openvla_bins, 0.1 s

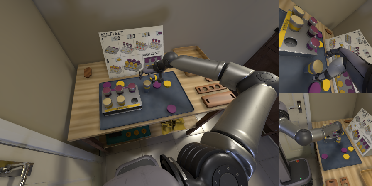R 45 -76 660, -1 57 82, -86 -42 28, 68, tips 13 -1 105, 20 80 105, 6 79 105, -8 34 55. Base. Head -19 55. Camera 1424, 0 -57 -82

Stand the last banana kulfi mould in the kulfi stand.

128 128 128 128 128 128 216 128 128 128 128 128 128 128 128 128 128 128 128 128 128 128 128 128
